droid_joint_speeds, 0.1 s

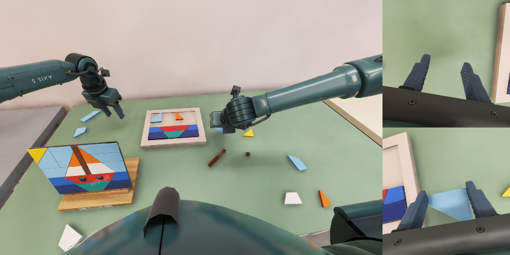R joints 107 42 -125 122 -134 64 101, 491 -182 67, 61 -6 -79, -9 -100 0, 60. L joints 95 35 -104 71 -84 74 13, 596 232 75, 12 -5 -99, -36 -93 0, 50. Torso joints 350. Base. Head -8 46. Camera 109 -11 459, 69 -10 -72, -14 -99 0

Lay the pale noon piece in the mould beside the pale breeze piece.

[-0.18, -0.23, 0.20, -0.63, 0.44, -0.99, -1.67, 0.55, 0.01, 0.43, -0.05, 0.17, -0.12, -0.19, 0.31, 0.55, 0.007, 0.000, 0.000, 0.00, 0.00, 0.00]
